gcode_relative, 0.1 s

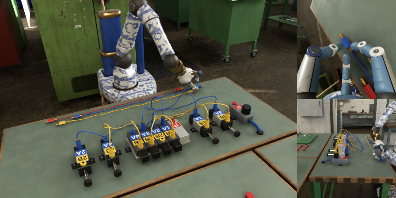R 352 321 28, -12 67 -73, 13 -72 -68, 22, tips 0 -19 146, 17 9 147, -17 9 147. Base. Camera 1383 -368 701, -79 31 -53, 39 92 -3

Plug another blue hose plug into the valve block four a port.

G91 G1 X-0.1 Y1.5 Z-3.0 A0.0 B0.0 C0.0 S22.4
